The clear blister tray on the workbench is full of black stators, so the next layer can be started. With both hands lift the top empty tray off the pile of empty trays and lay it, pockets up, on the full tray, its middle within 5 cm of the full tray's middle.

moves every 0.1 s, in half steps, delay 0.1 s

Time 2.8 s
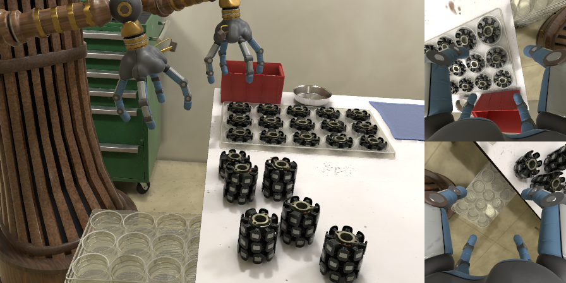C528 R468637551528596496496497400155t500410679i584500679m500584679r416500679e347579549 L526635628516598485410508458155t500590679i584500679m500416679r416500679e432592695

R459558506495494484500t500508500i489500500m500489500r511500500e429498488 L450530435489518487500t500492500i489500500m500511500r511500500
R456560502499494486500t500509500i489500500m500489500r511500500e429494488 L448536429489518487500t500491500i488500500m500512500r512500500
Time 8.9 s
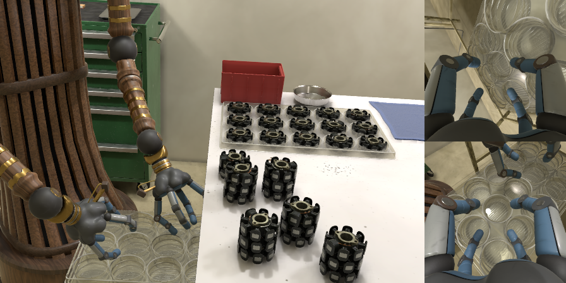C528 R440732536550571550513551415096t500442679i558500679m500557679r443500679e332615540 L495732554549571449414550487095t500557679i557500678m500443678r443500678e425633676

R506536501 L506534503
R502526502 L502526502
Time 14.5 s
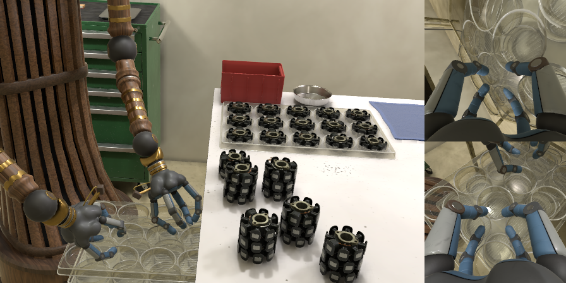C528 R436733536550571549513550414059t500464675i532500674m505543678r457495678e331616541 L490733554549571449414550487059t500545678i533500675m500467674r453496678e425633676

R454454502 L454454500
R444448503e420486495 L444448499
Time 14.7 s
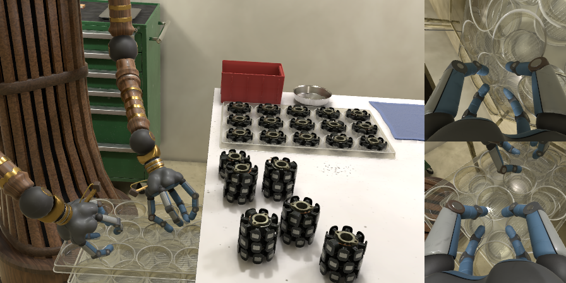C528 R432730535550572548512549414059t500464675i532500674m505543678r457495678e324615541 L487730554549571449414550487059t500545678i533500675m500467674r453496678e425633679

R432440502e410478492 L432442498
R426436501e406474496 L426438499
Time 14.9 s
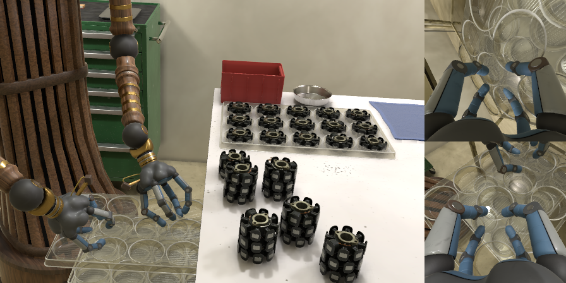C528 R426724535551572548512549414059t500464675i532500674m505543678r457495678e314614540 L481724554549571449414550487059t500545678i533500675m500467674r453496678e425633684

R421432503e406468500 L422434501
R419430505504500498500e407464504 L421432503500500500500
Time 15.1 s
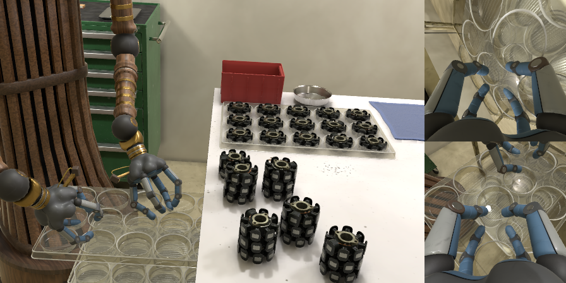C528 R418717535551572548512549414059t500464675i532500674m505543678r457495678e303610540 L472717554549571449414550487059t500545678i533500675m500467674r453496678e426633688

R421426507e409460506 L421430503
R425424509e413456506 L425426505
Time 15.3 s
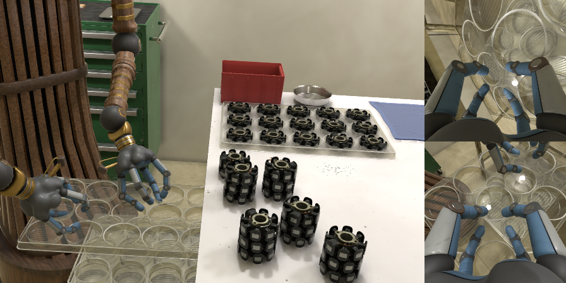C528 R409710536551572548512549414059t500464675i532500674m505543678r457495678e291606540 L463710554549571449414550488059t500545678i533500675m500467674r453496678e427633691

R433418512502500500500 L433418508498502500500
R442412515 L443412511e511498513
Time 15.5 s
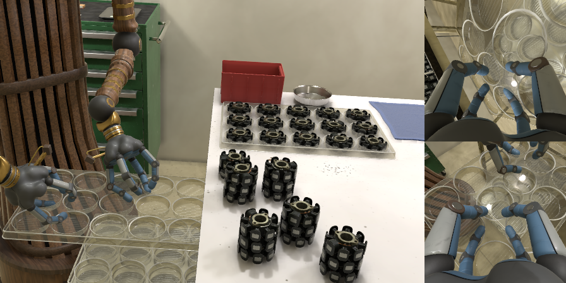C528 R400701536551572548512549414059t500464675i532500674m505543678r457495678e281601541 L455702555549571449414550488059t500545678i533500675m500467674r453496678e427633693

R458404516502500498500 L459406514e511498509
R474398518 L474400516
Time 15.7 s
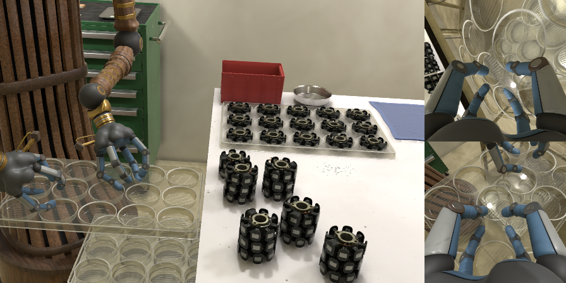C528 R393692538551572547511549413059t500464675i532500674m505543678r457494678e272595542 L448692556548571448414550488059t500545678i533500675m500467674r453496678e428632695

R492396521 L492396517500500498500
R508396523 L508394519
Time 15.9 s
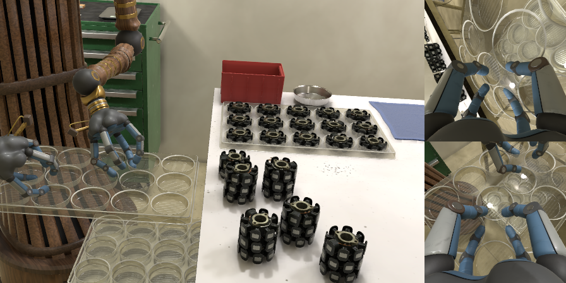C528 R390681540551572547511549413059t500464675i532500674m505543677r457494678e265589542 L445681558548571448414550488059t500545678i533500675m500467674r453496678e429632697

R522396522502500496500 L522396520
R534400525 L534400521
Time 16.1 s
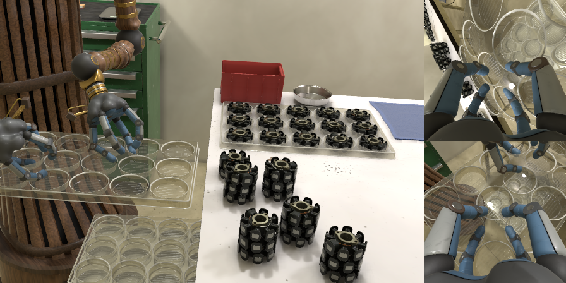C528 R391669542551572547511549413059t500464675i532500674m505543677r457494678e262585541 L445669560548571448414550489059t500545678i533500675m500467674r453496678e429632698

R546406528502500498500 L546406522e508500503
R558414529 L558412525500500500500
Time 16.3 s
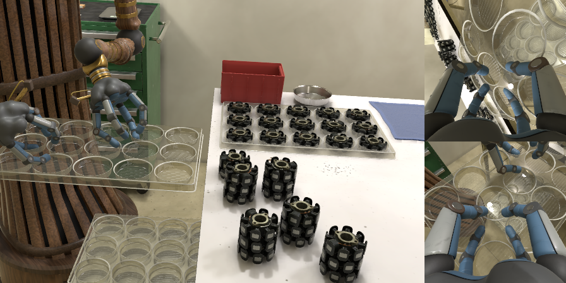C528 R394658544552572547511549413059t500464675i532500674m505543678r457494678e261582539 L449658562548571448414550489059t500545678i533500675m500467674r453496678e429632699

R570424530e538498457 L570422528
R579432533502500496500e552506454 L580432529498500498500
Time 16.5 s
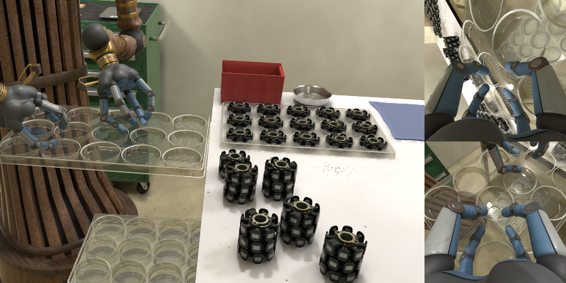C528 R400649547551572547510549414059t500464675i532500674m505543677r457494678e263580535 L455649565547571448414550490059t500545678i533500675m500467674r453496678e430632700

R587446536 L588444532
R593458538 L593458534
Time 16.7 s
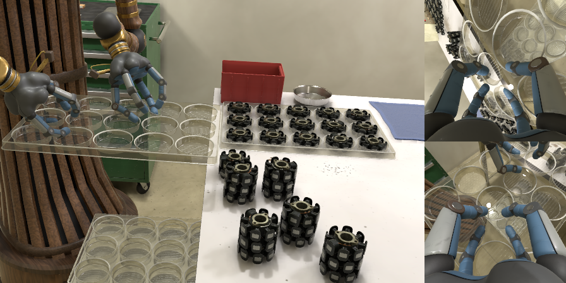C528 R406643550551572547510549414059t500464675i532500674m505543677r457494678e269580529 L461643567547571448414550490059t500545678i533500675m500467674r453496678e431631701

R597470539 L597470535
R599482541 L601480537e503498508
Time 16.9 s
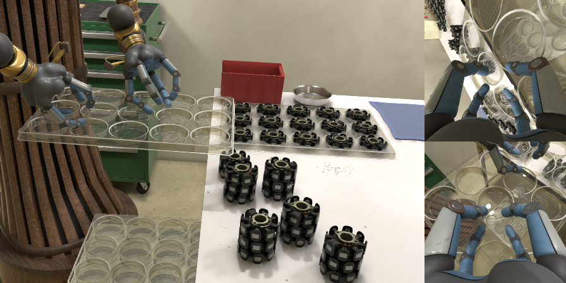C528 R416637553552571547510550414059t500464675i532500674m505543677r457494678e278582524 L471637570548571448414550490059t500545678i533500675m500467674r453496678e431631702

R601490539500502498500 L601488537e503498506
R603496539 L603494537e500498502
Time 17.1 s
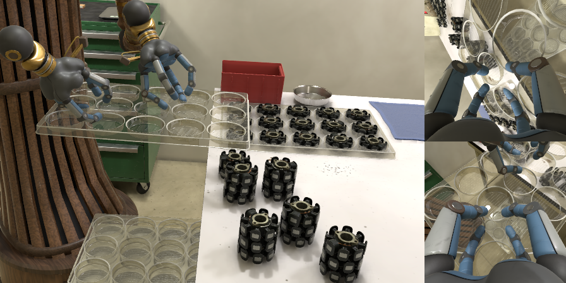C528 R430634558552571547510550414059t500464675i532500674m505543678r457494678e289586520 L485634575547571448414550490058t500545678i533500675m500467674r453496678e431631703

R601502541 L603500537e498500496
R601506539 L601504539e499502490
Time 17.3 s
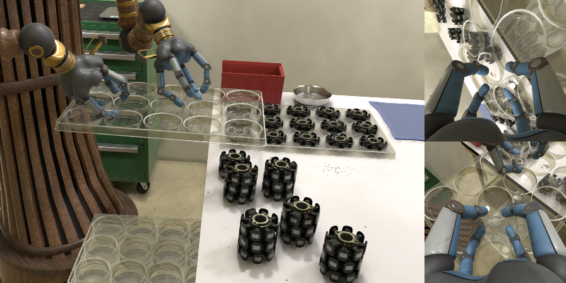C528 R438634561552572547510550414059t500464675i532500674m505543677r457494678e301589517 L493634578547571448414550490058t500544678i533500675m500467674r453496678e431631704

R601508539 L601506539e498504482
R601510539e606518499 L601508539e497504472
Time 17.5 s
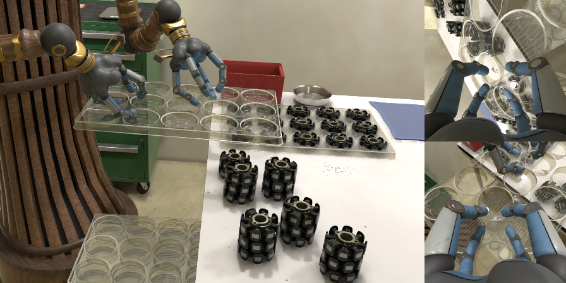C528 R452634566552571547510550414059t500464675i532500674m505543677r457494678e313592516 L507634583547571448414550490058t500545678i533500675m500467674r453496678e431631703

R599512541e604514505 L601510539e497504462
R599512539e603512511 L599510539498498500500e498506450
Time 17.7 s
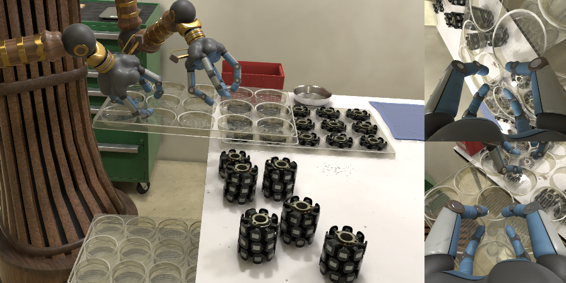C528 R463635571551571547510550414059t500464675i532500674m505543677r457494678e326593515 L518635587547571447414550491058t500544678i533500675m500467674r453496678e430632700

R599512541e603508515 L599512541e498506436
R597514541e601504517 L599512543e497506417
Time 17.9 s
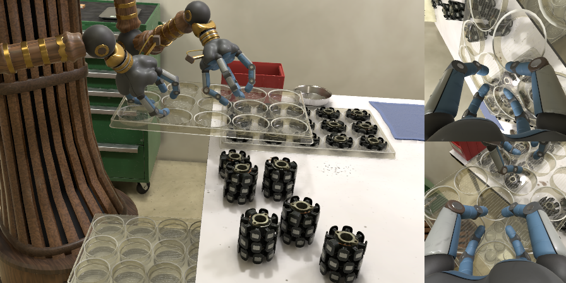C528 R474637575551572547509550414059t500464675i532500674m505543677r457494678e337594516 L529637591547571447414550491058t500545678i533500675m500467674r453496678e430632695

R595514541e599500521 L595512543e499502400
R593514540e596498525 L593512542e504496382
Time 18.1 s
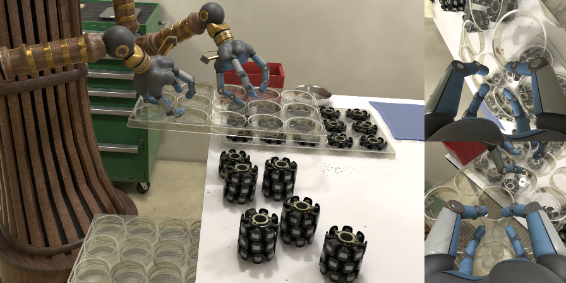C528 R485638579551572547509550414059t500464675i532500674m505543677r457494678e349594517 L541638596547571447414550491058t500545678i533500675m500467674r453496678e430633687

R593512542500500496500e596494529 L608510550t500491497r516511495e517486353
R594516545e597490535 L608518552t499493498e532476344
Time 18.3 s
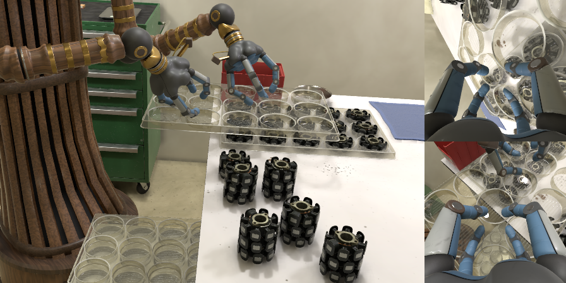C528 R496639584551571547510550414058t500464675i532500674m505542677r457494678e360593520 L549639600548570447414551490058t500544678i533500675m500467674r453495678e430633678

R595516543e595488539 L604516553e552468370
R590514544498500498500e593484542 L598512553e567464404
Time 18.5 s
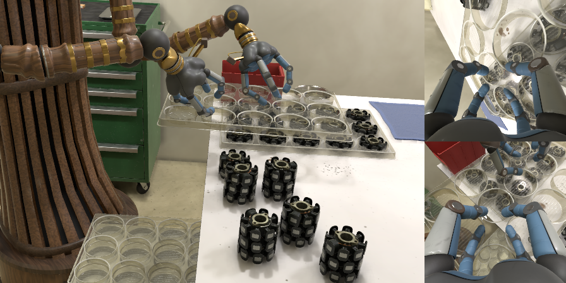C528 R507641589551571548510551414058t500464675i532500674m507542677r459493677e371592523 L561641605547570446414550491059t500545678i533500675m500467674r453497678e433631661

R588514546e592480546 L594510555
R588514546e590478552 L592510554502496498500
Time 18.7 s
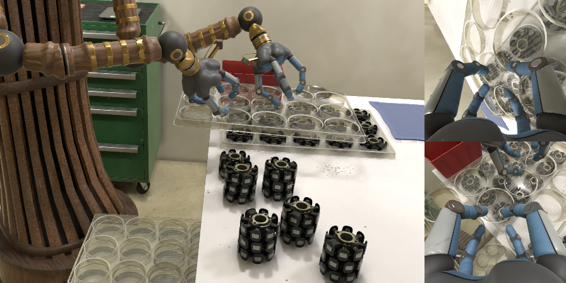C528 R518643595551571549511551415058t500464675i532500674m507542677r460493677e382590528 L572643611546571446414549490060t500546679i533500675m500467674r453498678e440627650

R582516543e583480556 L586512550
R575518539e577480557 L578514545
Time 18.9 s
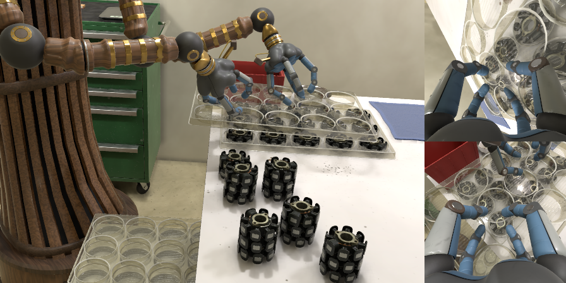C528 R528645601551571549511551414058t500464675i532500674m507542677r460493677e393587534 L583645617546571447413549490060t500547679i533500675m500467674r453498678e449622644

R563518532e565482556 L567514540
R552518527e554484553 L553512533
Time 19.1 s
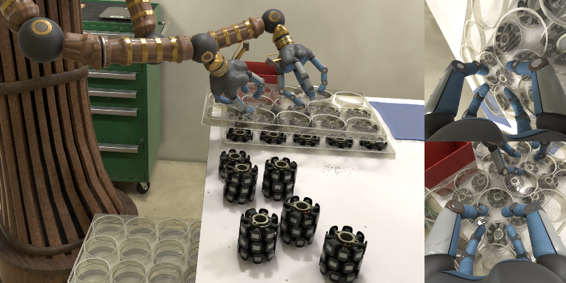C528 R537647606551571549511551414058t500464675i532500674m507542677r460493677e402585540 L592647622546571447413549490061t500547679i533500675m500467674r453498678e458618641

R537514517 L538510523
R523510510 L526508518
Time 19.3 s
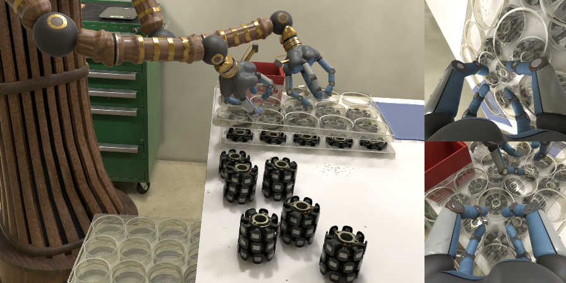C528 R544649610551571549511551414058t500464675i532500674m507542677r460493677e408583547 L598649626547571447413549490061t500547679i533500675m500467674r453498678e464616641

R510506503 L513502509
R500502496
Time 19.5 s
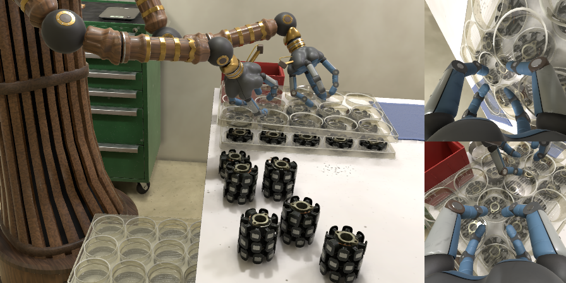C528 R547650612551571548511551414058t500464675i532500674m508542677r460493677e411582550 L602650628547571447414549489061t500547679i533500675m500467674r453498678e468614641

L498496500
hold
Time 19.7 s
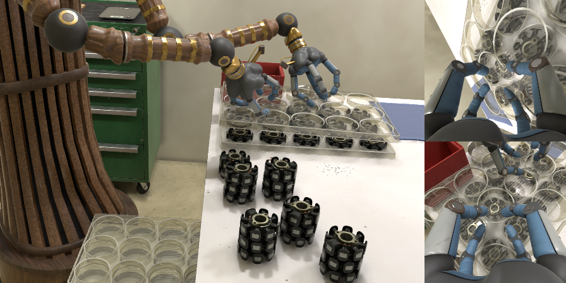C528 R548651612552571548511550414059t500464675i532500674m508542677r460493677e412582551 L603651628547571447414549489061t500547679i533500675m500467674r453498678e468614641

hold
hold
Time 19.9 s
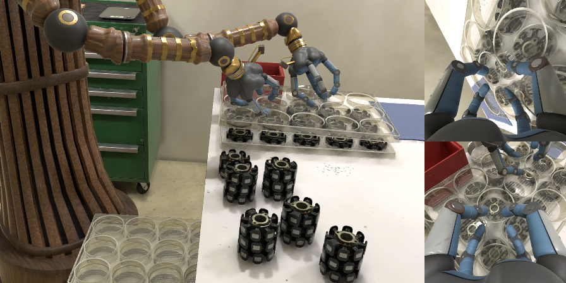C528 R548650612552571548511550414059t500464675i532500674m508543677r460493677e412582551 L603651628547571448414549489061t500547679i533500675m500467674r453498678e468614641

hold
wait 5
R496512498498500498500 L500508504498498496500
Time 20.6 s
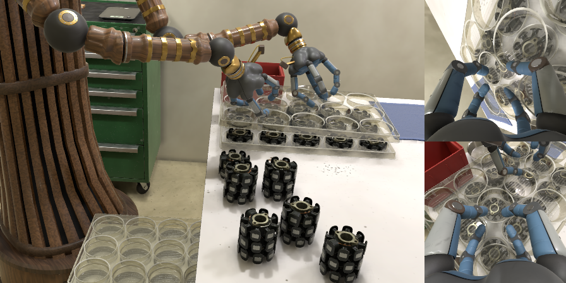C528 R548651612552571548511550414059t500464675i532500674m508543677r460493677e412582551 L603651628547571448414549489061t500547679i533500675m500467674r453498678e468614641

R500526502 L501520510
R500536504498500498500 L501528512500498496500
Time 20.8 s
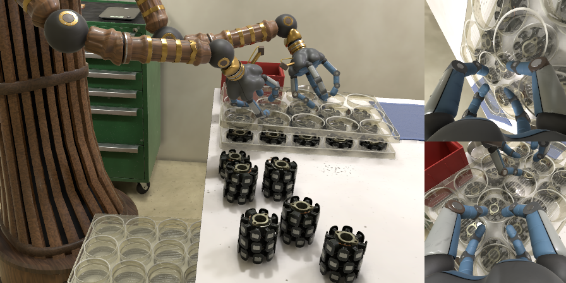C528 R548652613552570548512550414059t500464675i532500674m508543677r460493677e412583552 L603652629548570447414550489061t500547679i533500675m500467674r453498678e468614642

R500538504496500496500 L501530510501498494500
R496536502 L499530506
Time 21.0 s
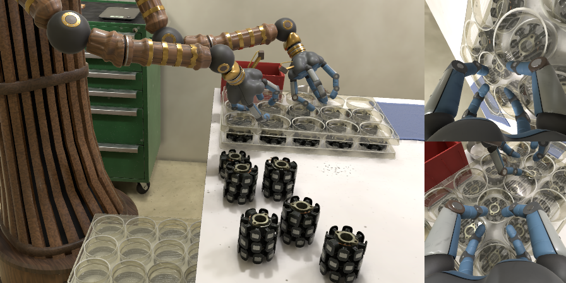C528 R549657614553570548512550414059t500464675i532500674m508543677r460493677e412584554 L604656630549570447415551488061t500547679i533500675m500467674r453498678e468615643

R494528495 L498524504
R495518493 L498514500
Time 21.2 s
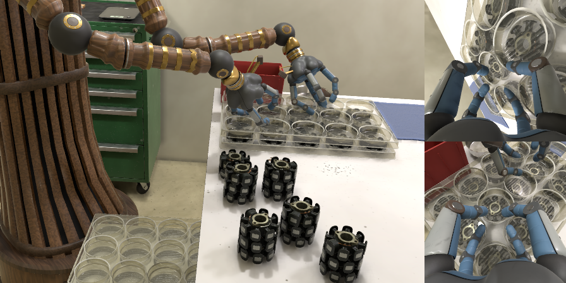C528 R549660614553570548513549414059t500464675i532500674m508543678r460493677e412586557 L604659631549569447415552488061t500547679i533500675m500467674r453498678e467616644

R495514493 L498508500
L498504500500500498500
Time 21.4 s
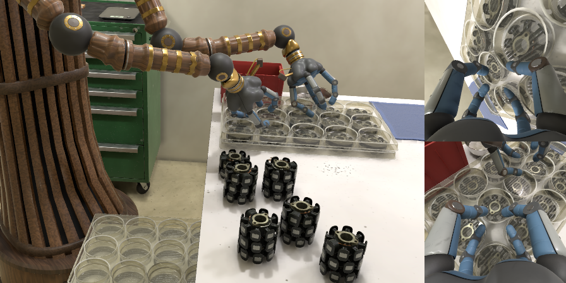C528 R549662614554570548513549414059t500464675i532500674m508543678r460493677e412587558 L604661631550569447415552488060t500547679i533500675m500467674r453498678e467616645

hold
hold
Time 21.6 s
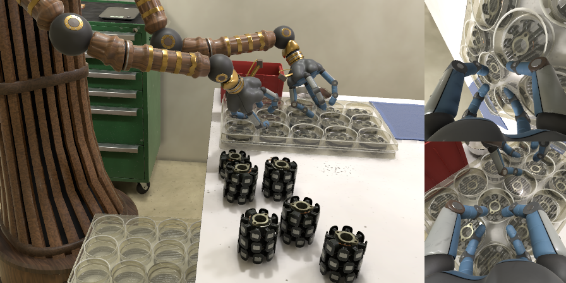C528 R549663614554570548513549414059t500464675i532500674m508543678r460493677e412587558 L604661631549569447415552488060t500546679i533500675m500467674r453498678e467616645

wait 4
R495498493m496489496r508504497 L498498500r513504496
R496496496t500495501i505500501m496494497r503504498 L500496498t500496499r506503498
R498492496t500483503i519500504m496508500r489504501e510488501 L500490496t500501500r500501500
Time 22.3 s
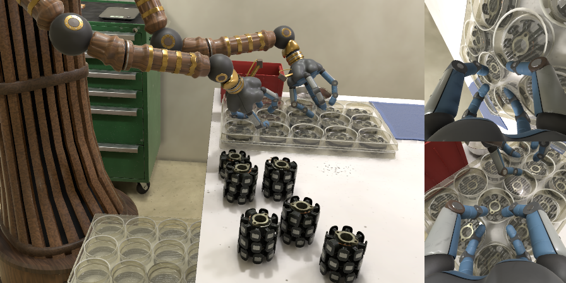C528 R549663614554570548513549414059t500464675i532500674m508543677r460493677e412587558 L604661631549569447415552488060t500546679i533500675m500467674r453498678e467616645

R498490498t500473503i530500504m495521501r476504502e510486499 L502486496i501500500m500499500r499501500
R500488498t500476502i528500503m496523501r475504502 L503486494t500501500i502500500m500498500r499501500
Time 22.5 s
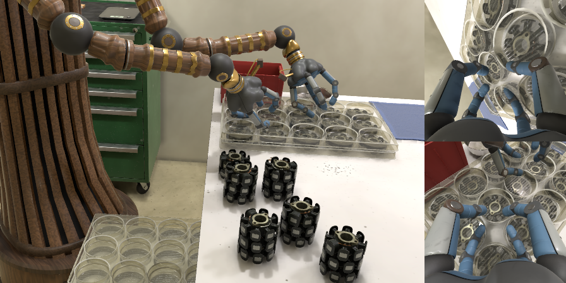C528 R550662615554570548513549414067t500458677i538500676m507545677r458494677e413586558 L604661630549569447415552488061t500547679i533500675m500467674r452497678e467616645

R500490500i518500501m495517501r482504501 L501488494t500501499i503500500m500497500r498501499
R500492502t500494500 L498490496t500504500i505500501m500495501r497501500
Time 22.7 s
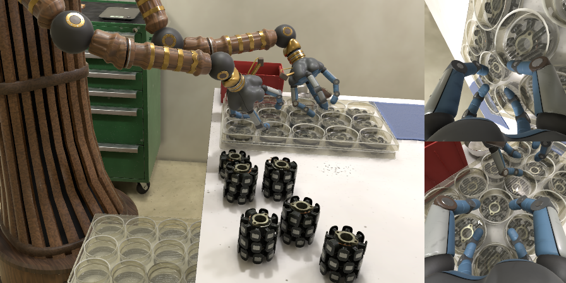C528 R550661615554570547513549414101t500439679i559500678m504559678r441497679e413585558 L605660630550569447415552488063t500549679i533500675m500466674r451497679e468615644

R498494502m498502500r494503500 L498492498t500509500i517500503m500484503r490501500
R496494500 L498492498t500514500i524500503m500477503r486501500
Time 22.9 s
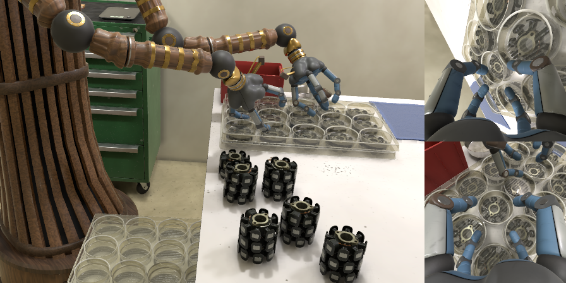C528 R551660615554570547513549414113t500434679i566500679m500567679r436499679e414584558 L605659630550569447416552488067t500550679i536500675m500464674r449498678e468615644

R496490500r495502500 L498488500t500515500i525500503m500475503r484501500
R496480500 L496480500t500509500i517500501m500482502r491501500
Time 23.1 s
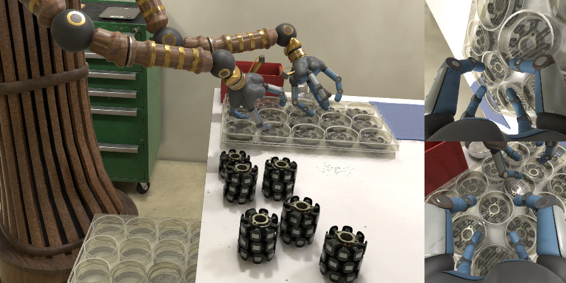C528 R551660615554570547513549414114t500433679i566500679m500567679r434500678e414584558 L605658629550569447416552488087t500558679i549500677m500452677r442499679e468615644

R494470499r500500501 L496470502
R492456495r502499500 L494456503i504500500
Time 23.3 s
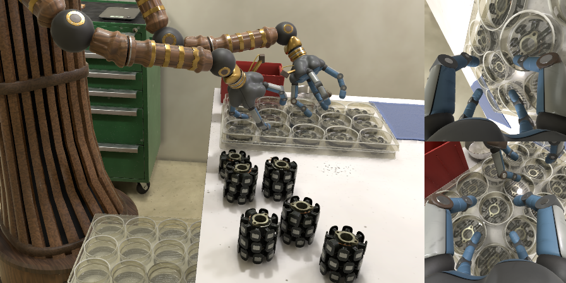C528 R551658615554570547513549414114t500433679i566500679m500567679r431501679e414584557 L605657629550569447416552488109t500566679i562500679m500438678r434499678e468615644

R487442493 L487444509e509490489
R476432482 L476432522m500499500e505494490
